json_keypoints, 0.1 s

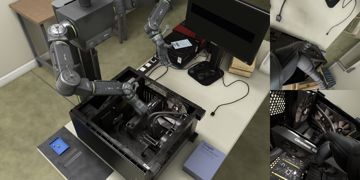R 548 -84 133, 1 22 -98, 100 1 1, 35, tips 12 13 104, 20 61 105, 4 61 105, -8 36 47, -18 35 42. L 519 178 360, 98 -22 0, 0 -1 100, 81, tips 12 31 89, 18 -110 89, 3 -111 91, -11 -111 88, -26 -105 70. Base. Camera 1055 -692 1169, -47 49 -73, 74 67 -2
{"right": {"points": [546.9, -110.3, 250.1, 520.4, -83.8, 132.8, 575.3, -83.5, 133.3], "thumb": [12.1, 13.4, 104.4], "index": [20.0, 60.9, 105.4], "middle": [4.4, 61.0, 105.2], "ring": [-8.1, 36.0, 46.8], "little": [-18.3, 35.2, 42.2]}, "left": {"points": [402.3, 204.6, 360.6, 519.4, 177.5, 410.6, 519.3, 178.4, 310.0], "thumb": [12.2, 31.3, 89.4], "index": [17.8, -110.4, 89.5], "middle": [3.5, -110.8, 90.7], "ring": [-10.8, -111.3, 87.9], "little": [-25.8, -105.1, 69.7]}, "base": [0.0, 0.0, 0.000]}

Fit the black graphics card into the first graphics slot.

{"right": {"points": [546.9, -111.6, 255.9, 527.4, -84.5, 138.9, 567.4, -84.3, 139.2], "thumb": [15.8, 48.0, 92.9], "index": [18.4, 45.9, 101.4], "middle": [4.2, 45.3, 99.8], "ring": [-8.2, 35.9, 47.2], "little": [-18.0, 35.3, 42.2]}, "left": {"points": [402.6, 204.8, 360.8, 519.6, 177.7, 410.7, 519.6, 178.5, 310.2], "thumb": [12.2, 30.9, 89.0], "index": [17.7, -110.7, 89.1], "middle": [3.4, -110.8, 90.5], "ring": [-10.9, -111.3, 87.9], "little": [-25.6, -104.6, 70.1]}}
